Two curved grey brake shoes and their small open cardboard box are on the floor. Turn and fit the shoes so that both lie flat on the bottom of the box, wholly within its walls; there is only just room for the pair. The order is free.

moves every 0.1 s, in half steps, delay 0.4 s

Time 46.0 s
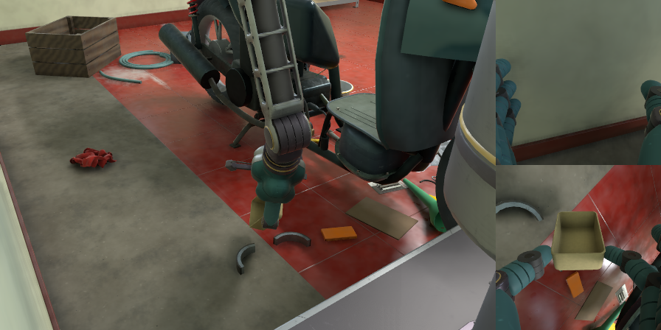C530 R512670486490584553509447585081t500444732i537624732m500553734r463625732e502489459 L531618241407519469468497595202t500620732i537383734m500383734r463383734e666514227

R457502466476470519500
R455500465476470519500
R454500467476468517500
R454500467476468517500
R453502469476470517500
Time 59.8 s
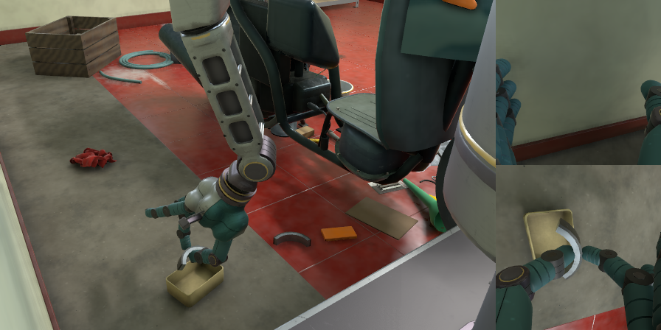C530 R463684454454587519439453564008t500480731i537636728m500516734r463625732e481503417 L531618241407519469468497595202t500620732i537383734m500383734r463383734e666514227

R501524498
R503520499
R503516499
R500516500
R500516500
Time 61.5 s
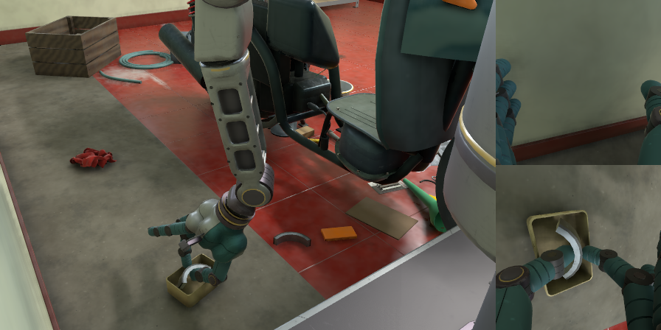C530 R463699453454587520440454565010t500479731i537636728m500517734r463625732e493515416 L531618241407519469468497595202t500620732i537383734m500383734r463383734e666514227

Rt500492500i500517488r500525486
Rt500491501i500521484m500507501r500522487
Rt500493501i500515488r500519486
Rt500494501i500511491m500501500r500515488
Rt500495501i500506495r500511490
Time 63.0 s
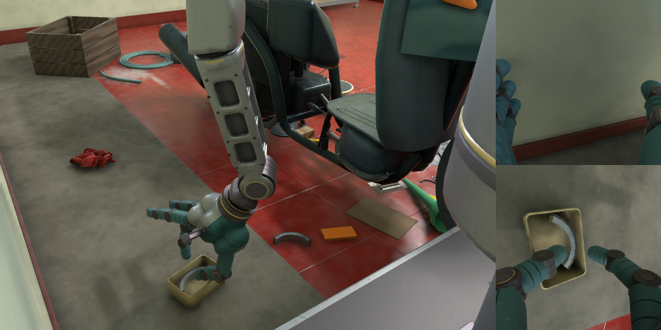C530 R465693454454587520440454565034t500465732i537664707m500528734r463664707e489512416 L531618241407519469468497595202t500620732i537383734m500383734r463383734e666514227

R579494552490530484500
R577492551490530484500
R579492552490530486500
R579496552490530486500
R577500551490528486500
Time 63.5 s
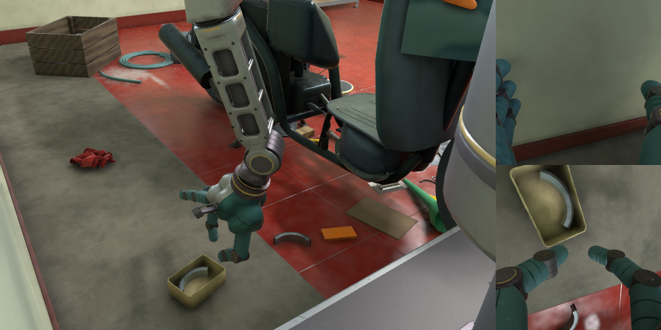C530 R482689466470592523455465582032t500468732i537664707m500529734r463664707e485502427 L531618241407519469468497595202t500620732i537383734m500383734r463383734e666514227

R574502552490528486500
R576502553490528486500
R574502552490530486500
R575502550490530486500
R576504553490528486500
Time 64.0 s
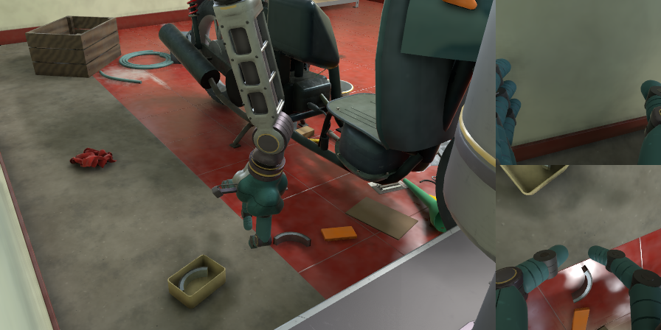C530 R505690480490597520477478595032t500469732i537664707m500529734r463664707e496497447 L531618241407519469468497595202t500620732i537383734m500383734r463383734e666514227

R576504553491528486500
R561502543492524489500
R532498521
hold
hold
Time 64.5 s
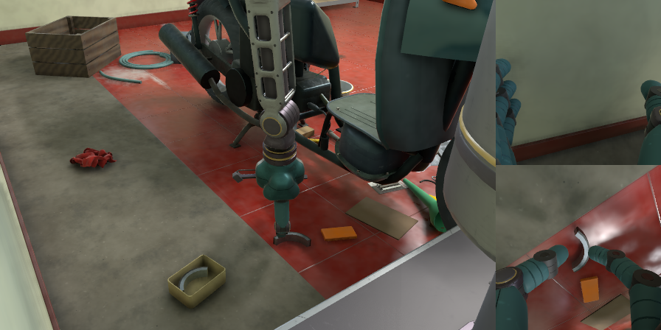C530 R523692493507599513499487599032t500469732i537664707m500529734r463664707e511496460 L531618241407519469468497595202t500620732i537383734m500383734r463383734e666514227

R500498500
R502508501t500502500m500498500
R504530502t500505498i500496504m500493498r500496504
R504544505500498500500t500502499i500499500m500498499r500499500
R507542504t500499500i500500499m500501500r500500499
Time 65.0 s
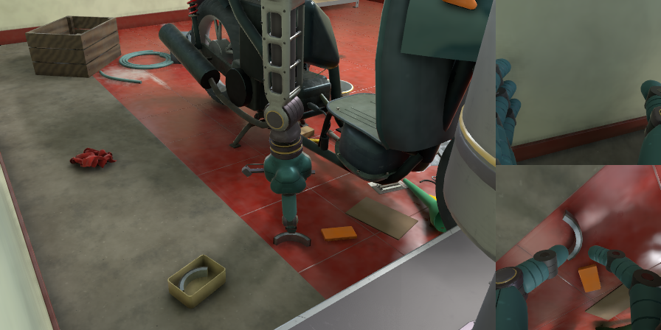C530 R530692497511599509507490599032t500469732i537664707m500529734r463664707e521497465 L531618241407519469468497595202t500620732i537383734m500383734r463383734e666514227

R504534505t500498501i500502498
R504528502i500504496m500502501
R504524502i500504496
R501520503i500506494r500501500
R503516504i500504496
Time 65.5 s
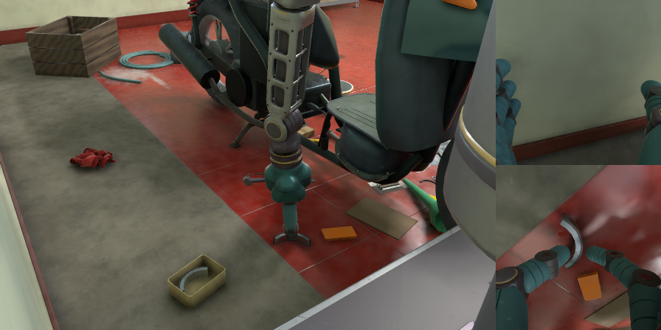C530 R531701498512599508506491599027t500471731i537658712m500526734r463662708e528507460 L531618241407519469468497595202t500620732i537383734m500383734r463383734e666514227

Ri500504496
R501502503504500502500
Ri500504496
R500502500i500509492
hold
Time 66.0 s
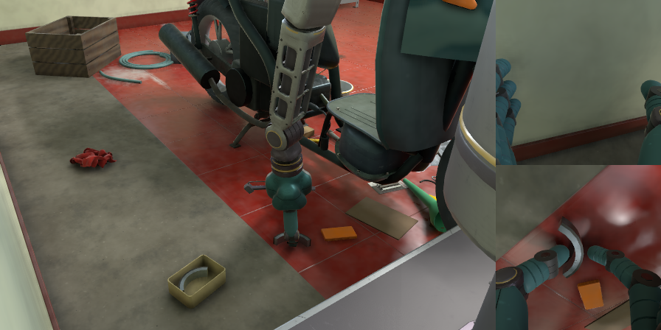C530 R531706498512599508506491599029t500470732i537657713m500527734r463665706e535517453 L531618241407519469468497595202t500620732i537383734m500383734r463383734e666514227

hold
Rt500504500m500496500
hold
Rt500504500m500496500
Rt500504500m500496500
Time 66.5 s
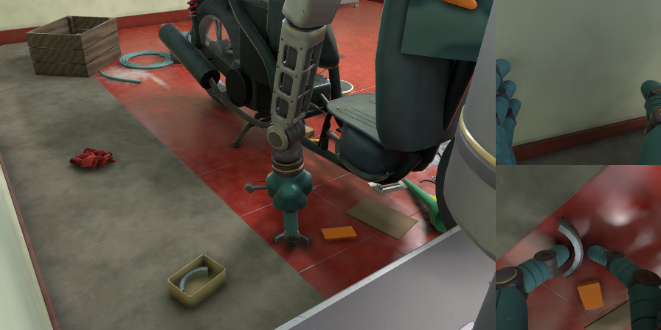C530 R531706498511599509506491599030t500470732i537659711m500527734r463664706e535516454 L531618241407519469468497595202t500620732i537383734m500383734r463383734e666514227

Rt500504500m500496500
Rm500496500
Rt500504500m500496500
Rm500496500
R502500501t500504500m500500501
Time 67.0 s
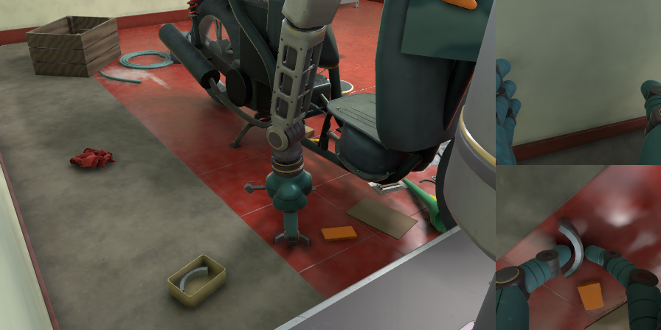C530 R531706498511599509506491599020t500474731i537660710m500522734r463664706e535516454 L531618241407519469468497595202t500620732i537383734m500383734r463383734e666514227

Rm500501500
Rt500500501
Rt500502499i500503497m500492497r500497502
Rt500507497i500498502m500484494r500491507
Rt500511495i500493506m500479491r500490508
Ri500490508m500482493r500490508
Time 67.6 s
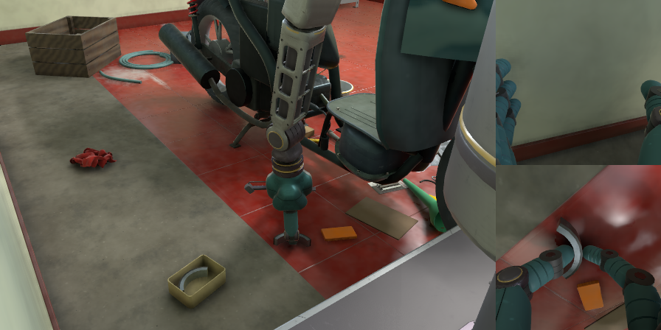C530 R531706498511599509506490599013t500478731i537660710m500519735r463664706e535516454 L531618241407519469468497595202t500620732i537383734m500383734r463383734e666514227

Rt500511496i500489508r500490507
Ri500490507r500490507
Rr500489507
Ri500492505r500489507
R500488500i500492505r500489506
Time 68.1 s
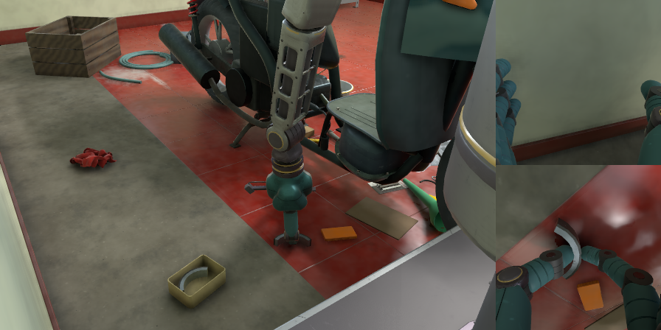C530 R531707498511599509506490599008t500479731i537652717m500515733r463653715e535517453 L531618241407519469468497595202t500620732i537383734m500383734r463383734e666514227

R498464499i500493504r500489506
R495444497i500495503r500489506
R488436494500498500500i500496502r500491505
R474442480496492500500i500496502r500492504
R453452464492480503500
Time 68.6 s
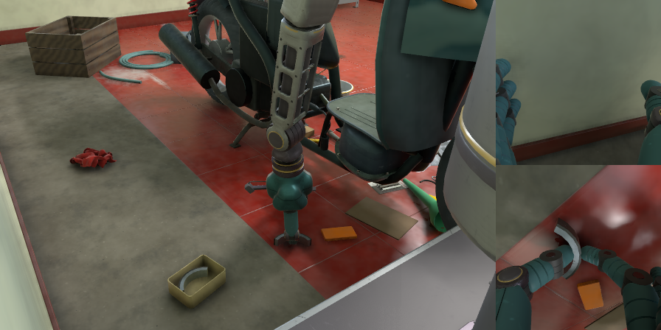C530 R531704498511599510506489599008t500479731i537638727m500515733r463635727e532512457 L531618241407519469468497595202t500620732i537383734m500383734r463383734e666514227

R436460453491470504500i500497501
R424466442490466506500i500497501
R419466440489464508500i500496501
R419468440489464508500i500495502
R420472442491466509500i500495502
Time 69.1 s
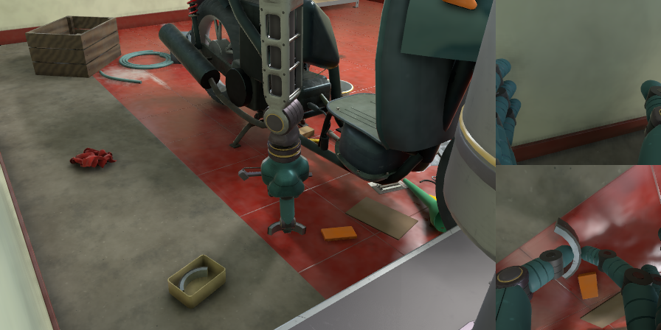C530 R522691492505599510493491599008t500479731i537632729m500515734r463624732e517495465 L531618241407518469468497595202t500620732i537383734m500383734r463383734e666514227

R419478440489468508500
R423484444491468509500
R426490443491470509500
R428498444491472509500
R428500449491472509500
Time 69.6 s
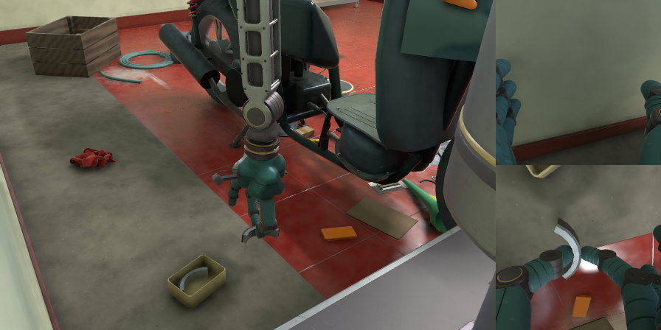C530 R503685478497600504465495594008t500479731i537626732m500515734r463624732e508488465 L531618241407519469468497595202t500620732i537383734m500383734r463383734e666514227

R429502450491470509500
R429504450492470511500
R430504448492472511500e540530505
R431502451492472511500e546536503
R443500461494478511500e541532503
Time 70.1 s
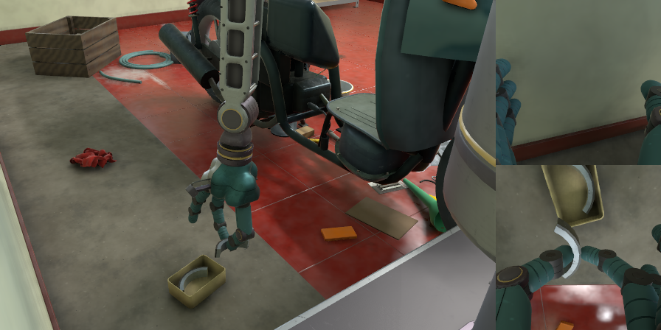C530 R482684462490599495438498579008t500479731i537625732m500515734r463624732e506488463 L531618241407519469468497595202t500620732i537383734m500383734r463383734e666514227

R472498481496490507500
R493496492498498504500
R502496501
hold
R503504499498502504500
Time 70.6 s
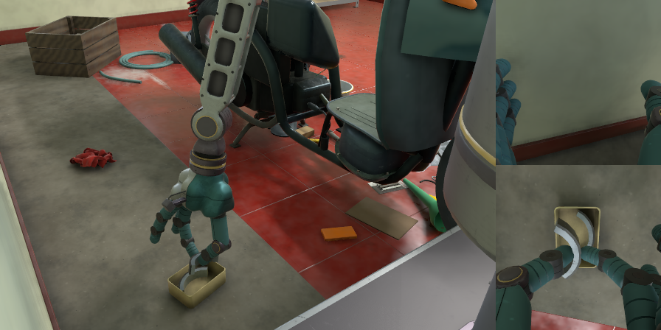C530 R467686452487598488423497563008t500479731i537625732m500515734r463624732e512494463 L531618241407519469468497595202t500620732i537383734m500383734r463383734e666514227

R500522496499504502500
R505536496499506502500
R503536495
R503528499
R499522497
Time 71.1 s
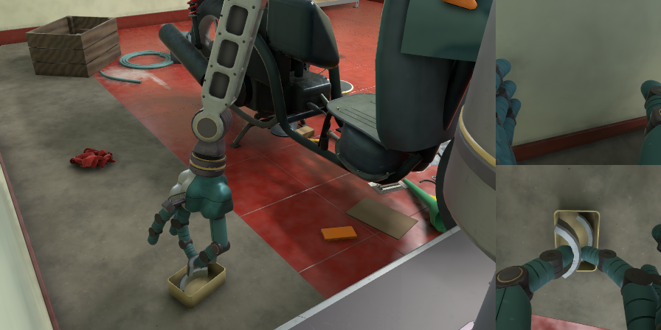C530 R467688451486598487423497564008t500479731i537625732m500515734r463624732e516498462 L531618241407519469468497595202t500620732i537383734m500383734r463383734e666514227

R501520498504502502500
R499520502
R498518499
R499516502
R502512501
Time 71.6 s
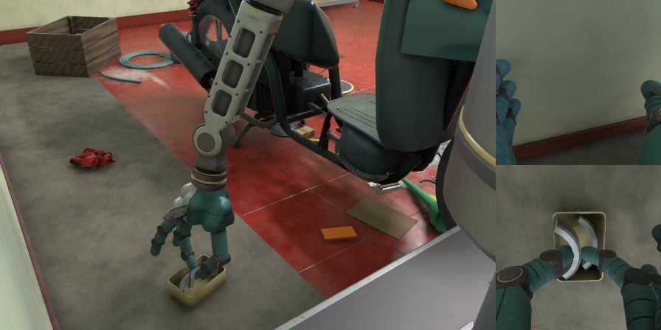C530 R467696450485598486425498566008t500479731i537625732m500515734r463624732e522507457 L531618241407519469468497595202t500620732i537383734m500383734r463383734e666514227

R502506501
hold
hold
hold
hold
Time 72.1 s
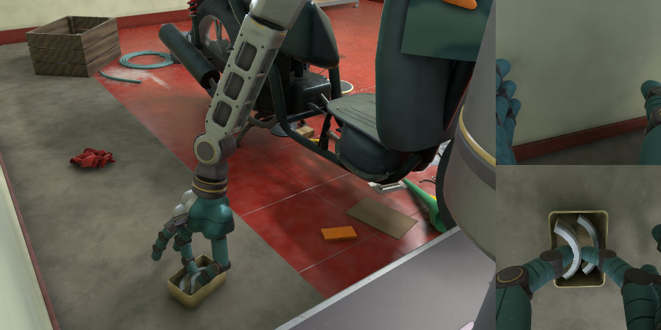C530 R467701451485598487425497566008t500479731i537625732m500515734r463624732e524514451 L531618241407519469468497595202t500620732i537383734m500383734r463383734e666514227

hold
R501494503
hold
hold
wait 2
Rt500509497m500487495
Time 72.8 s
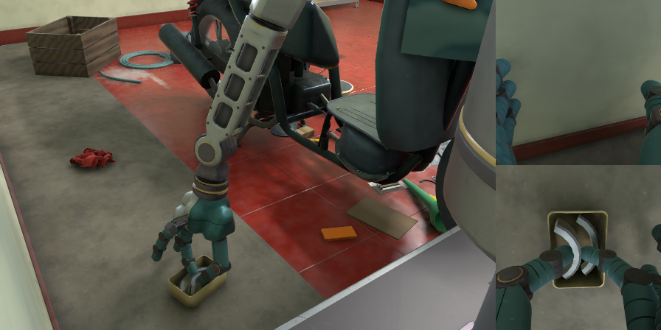C530 R467701451484598488425496566008t500479731i537625732m500515734r463624732e524514451 L531618241407519469468497595202t500620732i537383734m500383734r463383734e666514227

R500494500t500503499m500495498
R500492500t500499500m500501500
R500492500t500499500m500501500
R501492498t500498500m500501500
R501492498t500498500m500502500
Rt500495500i500505498m500506500r500505498
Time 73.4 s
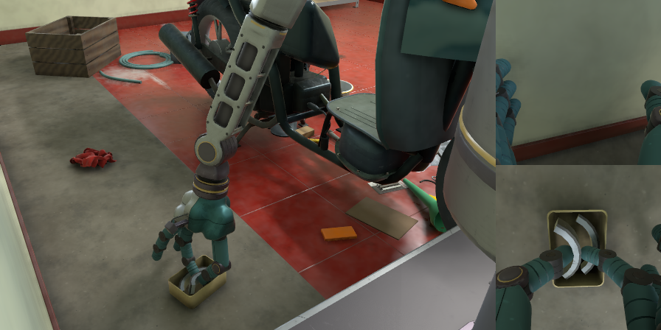C530 R467701451484598488425496566009t500478731i537625732m500515734r463624732e524513451 L531618241407519469468497595202t500620732i537383734m500383734r463383734e666514227

Rt500495500i500521489m500508500r500520489
Ri500522488m500507500r500527485
Rt500496501i500526483m500505501r500526484
R500494500t500496501i500519486m500506501r500520485
R502480496t500495502i500515488m500506502r500513490
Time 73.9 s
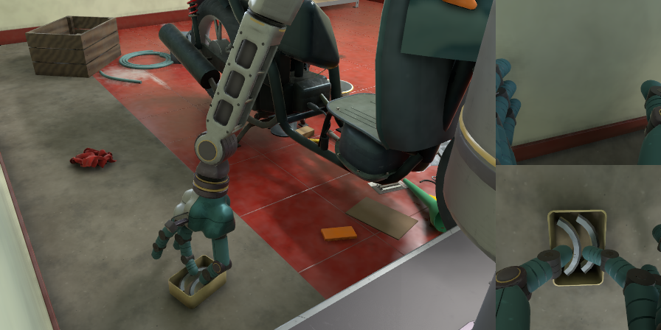C530 R467700451484598488425496566019t500474731i537631729m500521734r463630729e523512453 L531618241407519469468497595202t500620732i537383734m500383734r463383734e666514227

R504466493i500509493m500507502r500509493
R508470489504498500500i500505496m500503501
R514482487507498499500t500500499i500502498m500499500r500501499
R517492473507500499500t500501499
R517492480507500499500i500502498e403472447
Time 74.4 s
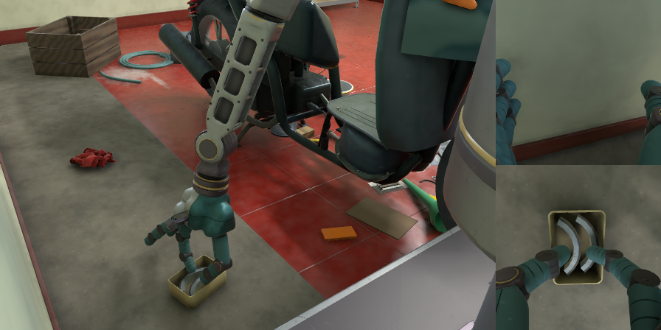C530 R467696450484598488425495566029t500470732i537662709m500527735r463663708e520507456 L531618241407519469468497595202t500620732i537383734m500383734r463383734e666514227

R519492481510500498500i500504496e395480420
R515494488513500500500i500504496e397490399
R516498486516502499500i500506495e409502385
R515500488520500501500i500504496e427510385
R516504486520500501500i500506494e447520389
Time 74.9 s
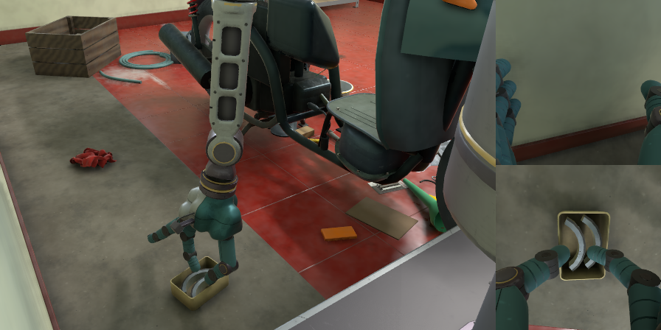C530 R471694446481598495426489566027t500471731i537660711m500527735r463664707e498498448 L531618241407519469468497595202t500620732i537383734m500383734r463383734e666514227

R517512484518500500500
R511520488513500500500i500506494
R504526493i500506494
R497530496
R494530499
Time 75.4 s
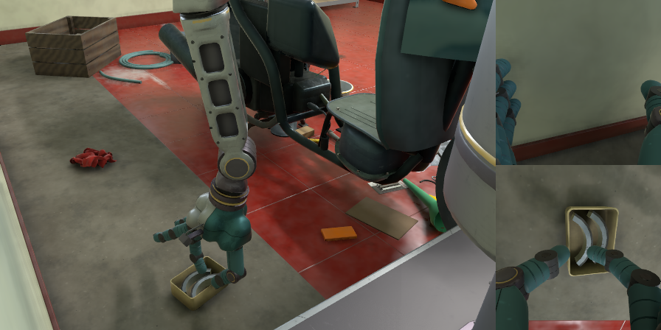C530 R475695444479598506427480565027t500471731i537659711m500527735r463664707e484499429 L531618241407519469468497595202t500620732i537383734m500383734r463383734e666514227

R498518499
hold
hold
Rt500501500i500506495m500500501
R504504497t500504500m500497501
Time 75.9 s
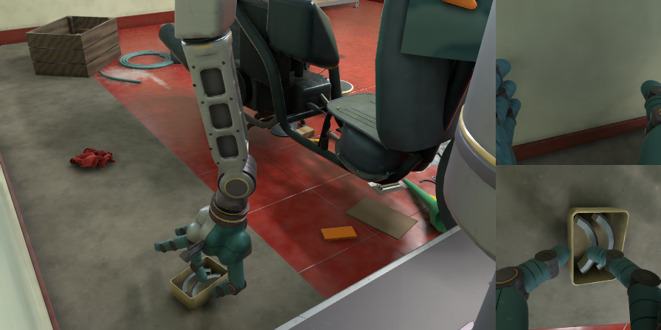C530 R475702443479597511427477564025t500471731i537659712m500525733r463664707e487507419 L531618241407519469468497595202t500620732i537383734m500383734r463383734e666514227

hold
Rt500499500i500503497m500497501
Rm500496501
hold
Rm500496500
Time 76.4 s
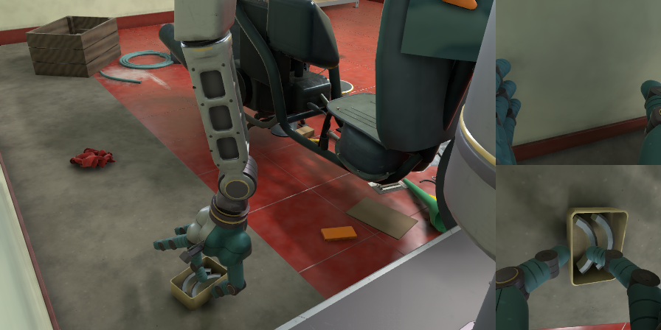C530 R475702443478597512427476564024t500472732i537662709m500524734r463664707e486508418 L531618241407519469468497595202t500620732i537383734m500383734r463383734e666514227

Rm500495500
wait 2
Rm500495500
Rm500495500
hold
Rm500494500
Rt500501500
hold
Rt500501500m500494500
Rm500493500
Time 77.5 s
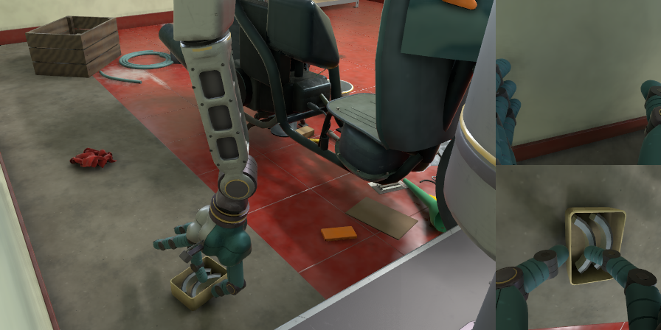C530 R474701444478597512427475564024t500469732i537660710m500521735r463664707e486508417 L531618241407519469468497595202t500620732i537383734m500383734r463383734e666514227

Rm500493499
Rm500493499
Rm500492499
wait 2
Rm500492499
hold
Rm500492499
hold
Rm500491498
hold
Rm500495498
Rt500504498i500501499m500493497r500496503
Ri500499501r500494505
Rt500504499i500498502r500492507
Ri500498502r500491507
hold
Ri500498502m500498500
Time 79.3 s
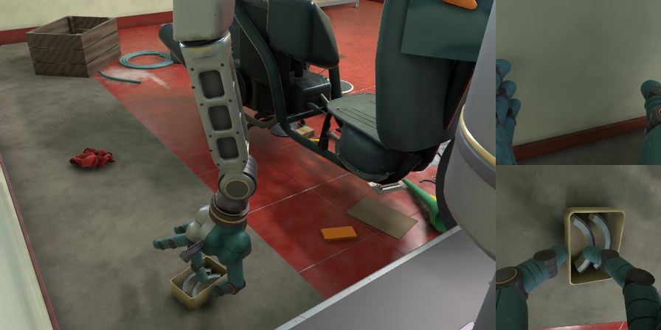C530 R474701444478597512427475564023t500469732i537659712m500520735r463660710e486508417 L531618241407519469468497595202t500620732i537383734m500383734r463383734e666514227

Ri500508493m500501501r500512490
Rt500504500m500498501
Rm500497501
hold
Rt500504500m500497500
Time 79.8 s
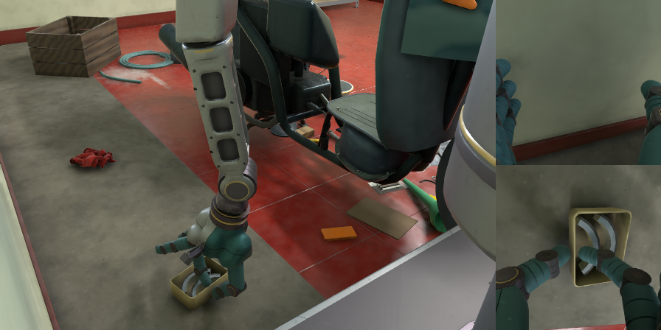C530 R475703443479597511427477564012t500472731i537656714m500512733r463651717e487509418 L531618241407519469468497595202t500620732i537383734m500383734r463383734e666514227

Rt500500501m500499499
Rt500501500i500497502m500498499r500495504
Rt500502499i500495504m500497499r500491507
Rt500502499i500494505r500491507
Ri500491507r500493506
Ri500491507r500495504
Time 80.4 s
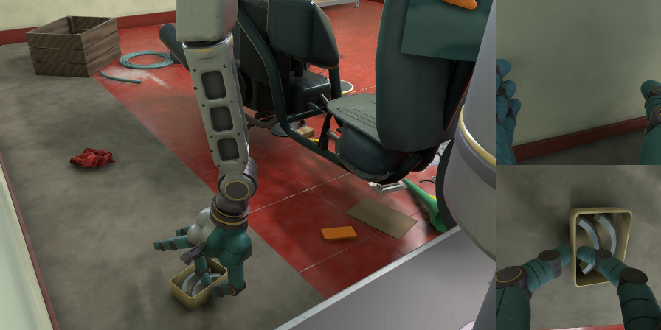C530 R475703443479597511427477564005t500476732i537664707m500509734r463664707e487508419 L531618241407519469468497595202t500620732i537383734m500383734r463383734e666514227

Rr500495504
Ri500496503r500496503
Ri500497502
Rm500499500r500498501
Rr500499501
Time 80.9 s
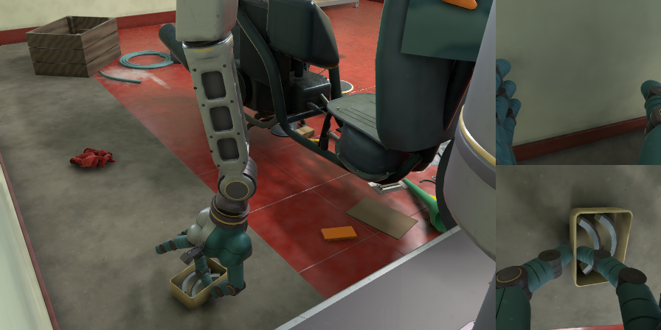C530 R475703443479597511427477564002t500477731i537652716m500507733r463653716e487508419 L531618241407519469468497595202t500620732i537383734m500383734r463383734e666514227

hold
R497498501
R489498508
R481498515t500502500
R471496521503500504500
R469496525503500506500
R464496526505498507500m500499500
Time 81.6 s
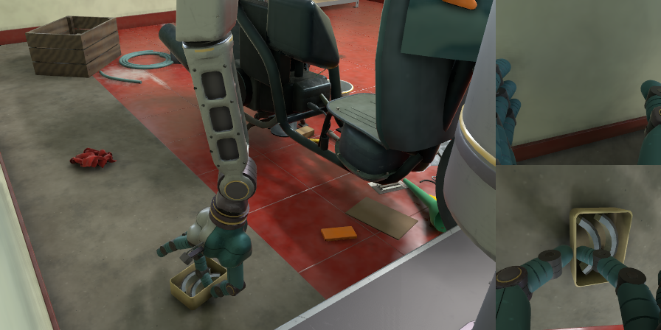C530 R475703443479597511427477564002t500477731i537649719m500506734r463649719e487508419 L531618241407519469468497595202t500620732i537383734m500383734r463383734e666514227

R466498527505498507500m500498499
R466498527505500507500
R468498526504500509500
R470498523504500509500
R476498519505500507500
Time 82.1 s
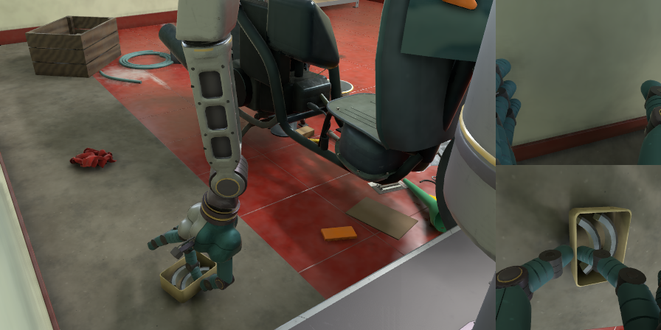C530 R467703449476596513427473563001t500477732i537649719m500507734r463649719e489509420 L531618241407519469468497595202t500620732i537383734m500383734r463383734e666514227

R485496512
hold
R499498502
hold
hold
